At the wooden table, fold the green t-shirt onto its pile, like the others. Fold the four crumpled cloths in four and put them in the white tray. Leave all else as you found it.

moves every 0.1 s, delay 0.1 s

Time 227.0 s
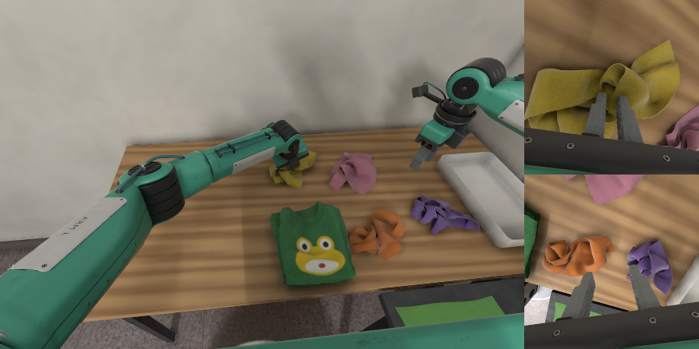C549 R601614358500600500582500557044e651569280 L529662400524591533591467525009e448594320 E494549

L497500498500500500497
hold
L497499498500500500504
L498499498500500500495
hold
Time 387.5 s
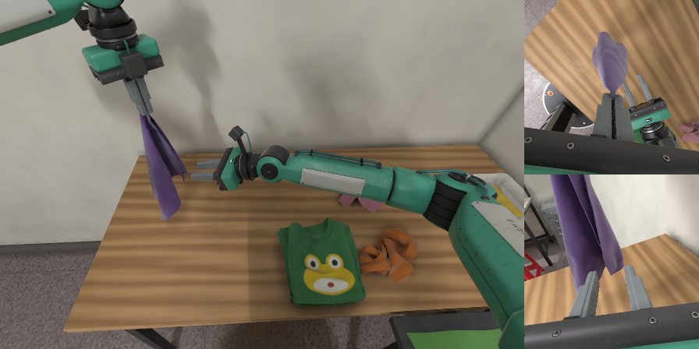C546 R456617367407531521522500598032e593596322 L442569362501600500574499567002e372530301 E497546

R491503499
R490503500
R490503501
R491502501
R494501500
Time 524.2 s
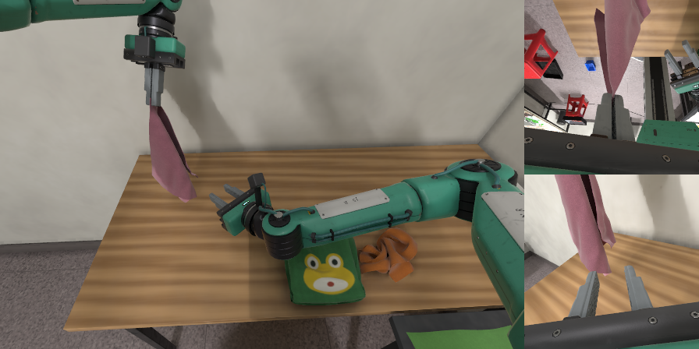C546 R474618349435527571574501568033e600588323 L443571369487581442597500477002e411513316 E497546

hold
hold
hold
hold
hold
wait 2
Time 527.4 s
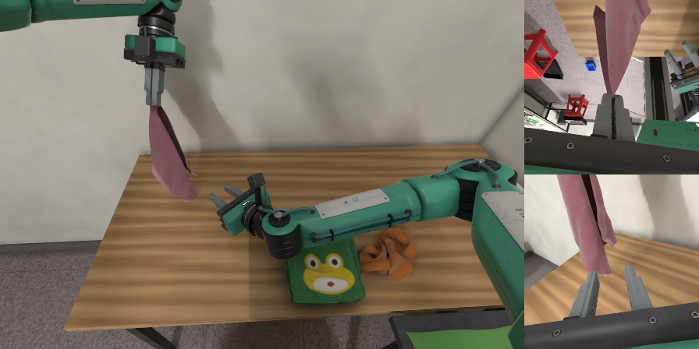C546 R473618350434526570572496569033e599587324 L443571369487581442597500477002e411513316 E497546

R486501516508495493497e487486509
R483501518509495493500e484487510
R483502519509494493500e484490508
R483502517508494493500e485490508
R485501515507495494500e485490507
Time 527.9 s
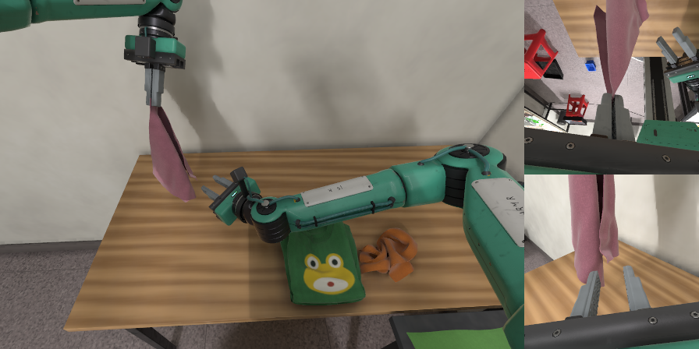C546 R465619360430525567563477574030e592581328 L443571369487581442597500477002e412513316 E497546

R488502511505497496500e487495505
R490502509e489500503
R490502508e488501503
R490502509
R490502508
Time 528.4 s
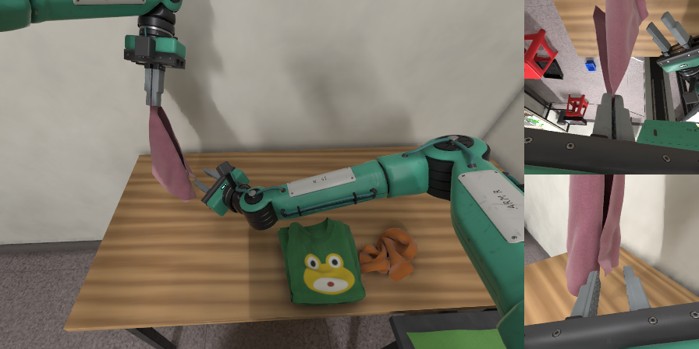C546 R459620366429524566559470575030e586580330 L443571369487581442597500477002e411513316 E497546

R491503507
R493502506
R494502504
R496501503
R498500501
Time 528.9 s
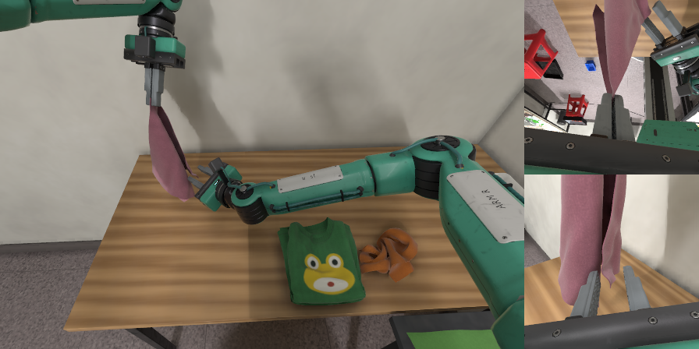C546 R455622370429524566559470575030e582581331 L443571369487581442597500477002e412513316 E497546

R499499500
hold
hold
hold
hold
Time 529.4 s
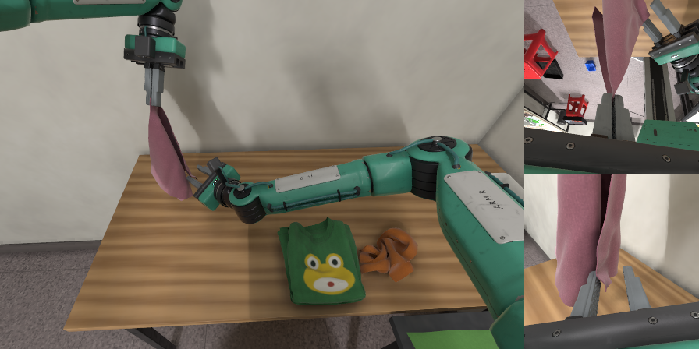C546 R454622370429524566559470575030e582581331 L443571369487581442597500477002e411513316 E497546

hold
hold
hold
hold
hold
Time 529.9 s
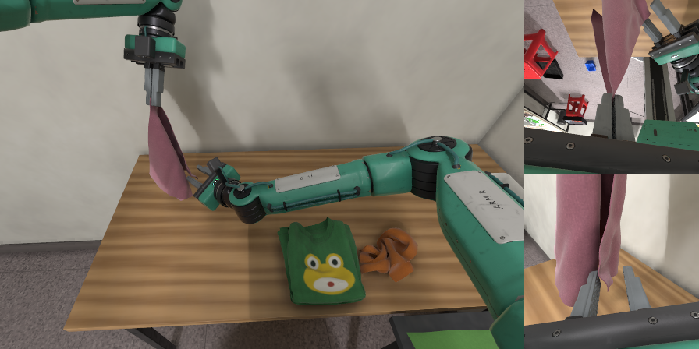C546 R454622370429524566559470575030e582581331 L443571369487581442597500477002e411513316 E497546

hold
hold
hold
hold
hold
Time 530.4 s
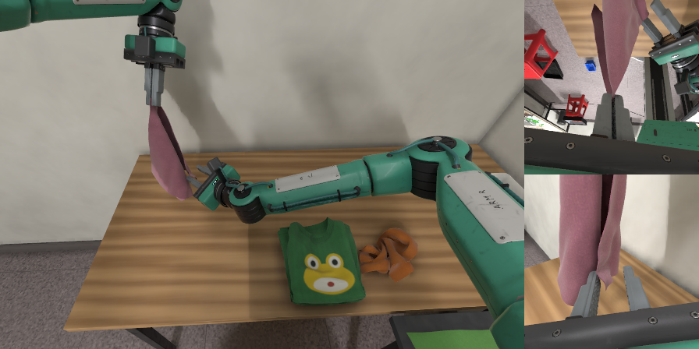C546 R454622370429524566559470575030e582581331 L443571369487581442597500477002e411513316 E497546

hold
hold
hold
hold
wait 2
R501499499500500500491
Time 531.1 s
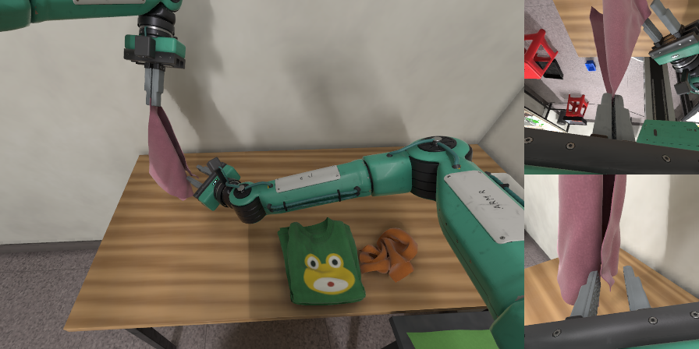C546 R454622370429524566559470575030e582581331 L443571369487581442597500477002e411513316 E497546

hold
R500499499500500500494
hold
hold
R500499498500500500494
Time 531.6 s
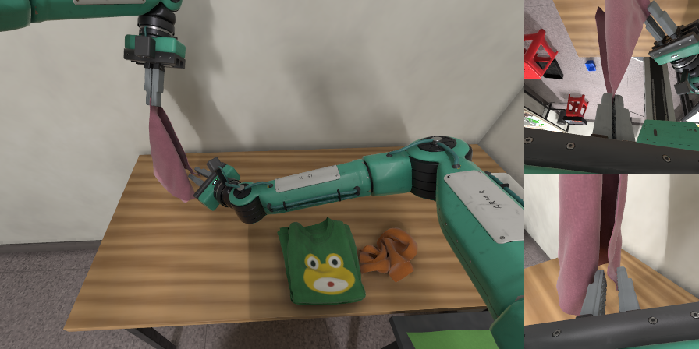C546 R454622370429524566559470575014e582581331 L443571369487581442597500477002e412513316 E497546

hold
hold
hold
R500499499500500500495
hold
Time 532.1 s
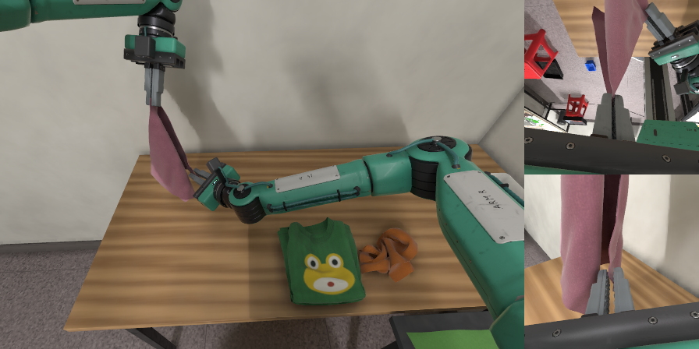C546 R454622370429525566559470575002e581581331 L443571369487581442597500477002e411513316 E497546

hold
hold
hold
hold
hold
